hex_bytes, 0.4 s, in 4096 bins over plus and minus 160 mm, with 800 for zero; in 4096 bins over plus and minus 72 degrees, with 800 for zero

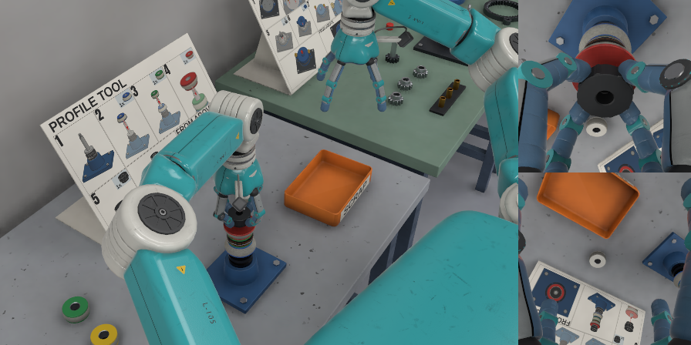R 169 654 994, 0 100 0, -71 0 -70, 126, tips 0 -73 123, 72 0 123, 0 72 123, -72 0 123. L -37 783 793, 0 100 0, -66 0 -75, 32, tips 0 23 123, 23 0 122, 0 -23 123, -23 0 123. Base. Camera 950, 0 65 76, 100 0 0

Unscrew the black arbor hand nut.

80080080080080080000080080080080080080080080080080080080080180081380080380DB6F80094489C9928008DF8006488F96488008F8800800800
